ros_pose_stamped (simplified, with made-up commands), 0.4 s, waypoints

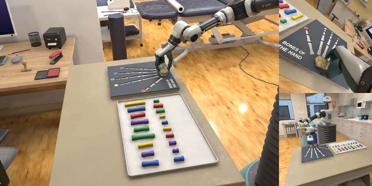R 435 -596 839, 4 8 -100, 94 -33 1, 22, tips 16 21 124, 14 71 125, 6 45 63, -10 43 56, -22 42 51. Base. Camera 1114 456 1458, -38 -76 -52, -88 48 -6
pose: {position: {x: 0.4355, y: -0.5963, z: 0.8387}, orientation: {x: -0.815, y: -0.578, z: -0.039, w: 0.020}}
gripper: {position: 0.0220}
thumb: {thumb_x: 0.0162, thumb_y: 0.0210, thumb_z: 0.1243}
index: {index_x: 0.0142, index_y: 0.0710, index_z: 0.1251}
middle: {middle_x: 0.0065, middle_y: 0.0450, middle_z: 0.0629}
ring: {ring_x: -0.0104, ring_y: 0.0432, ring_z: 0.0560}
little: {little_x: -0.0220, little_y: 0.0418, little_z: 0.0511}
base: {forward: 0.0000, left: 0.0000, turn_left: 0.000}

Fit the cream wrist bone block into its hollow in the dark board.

pose: {position: {x: 0.4364, y: -0.5961, z: 0.8332}, orientation: {x: -0.815, y: -0.578, z: -0.039, w: 0.020}}
gripper: {position: 0.0068}
thumb: {thumb_x: 0.0170, thumb_y: 0.0330, thumb_z: 0.1222}
index: {index_x: 0.0157, index_y: 0.0600, index_z: 0.1226}
middle: {middle_x: 0.0065, middle_y: 0.0450, middle_z: 0.0628}
ring: {ring_x: -0.0108, ring_y: 0.0428, ring_z: 0.0554}
little: {little_x: -0.0213, little_y: 0.0409, little_z: 0.0520}
base: {forward: -0.0001, left: 0.0001, turn_left: 0.000}
